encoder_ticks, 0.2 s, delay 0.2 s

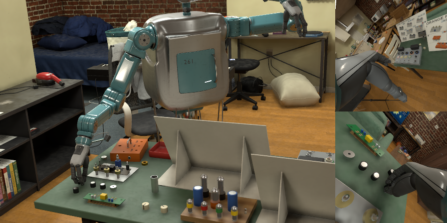R joints 3 29 35 76 16 -56 13, 363 -643 19, 0 0 -100, 68 -74 0, 6, tips 16 36 125, 24 58 125, 7 57 126. L joints 94 66 -46 119 82 -105 47, 415 315 493, 0 0 -100, -100 0 0, 96, tips 15 12 123, 21 -106 124, 4 -106 125. Torso joints 389. Base. Camera 1996 -953 807, -88 37 -31, 41 91 -6
2085,2374,2441,2907,2231,1414,2191,6,16,36,125,24,58,125,7,57,126,3116,2795,1529,3404,2979,850,2579,96,15,12,123,21,-106,124,4,-106,125,389,0,0,2048

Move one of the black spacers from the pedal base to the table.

2078,2381,2449,2945,2237,1378,2196,22,15,27,125,24,67,125,7,66,126,3116,2795,1528,3404,2979,849,2579,96,15,12,123,21,-106,124,4,-106,125,389,0,0,2048
